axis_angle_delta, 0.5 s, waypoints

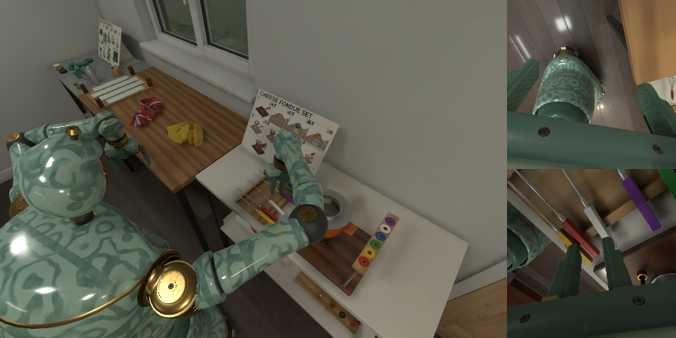R 556 -284 116, -20 7 -98, 68 -71 -19, 25. L 417 297 138, -1 -1 -100, 65 -76 0, 110. Base. Camera 59 -458 824, 59 31 -75, 43 -90 -4

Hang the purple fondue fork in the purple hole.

right position: 5.7 -5.4 -4.6; rotation: 0.13 0.14 0.98 28.4
left position: 0.0 0.0 0.0
base: 0.0 0.0 0.0
